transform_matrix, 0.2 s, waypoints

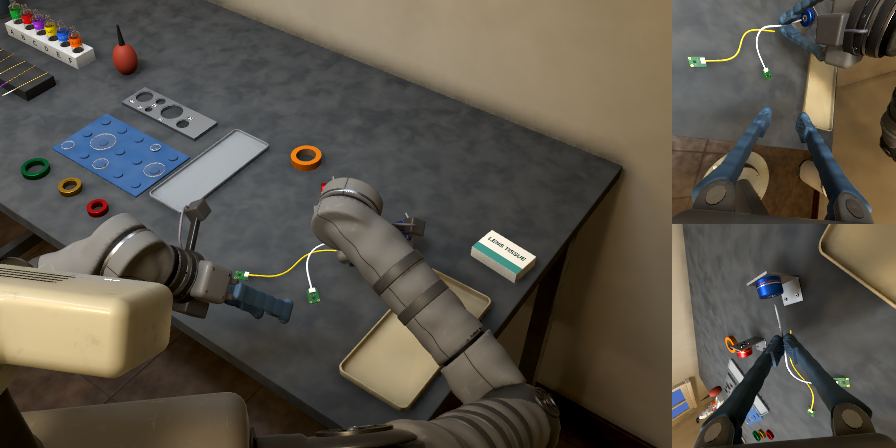R 638 -309 55, 60 -11 -80, -80 -4 -60, 0. L 477 -167 95, 20 -65 -73, -59 -67 44, 40. Camera -258 -198 968, 71 -7 -70, -11 -99 -2
right matrix: -0.036 -0.802 0.596 0.638 -0.994 -0.035 -0.108 -0.309 0.108 -0.596 -0.796 0.055; gripper: 0.000
left matrix: 0.781 -0.592 0.198 0.477 -0.346 -0.674 -0.653 -0.167 0.520 0.442 -0.731 0.095; gripper: 0.040

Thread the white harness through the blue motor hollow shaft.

right matrix: -0.033 -0.804 0.594 0.638 -0.993 -0.041 -0.110 -0.309 0.112 -0.594 -0.797 0.055
left matrix: 0.781 -0.592 0.198 0.478 -0.346 -0.674 -0.653 -0.167 0.520 0.442 -0.731 0.095
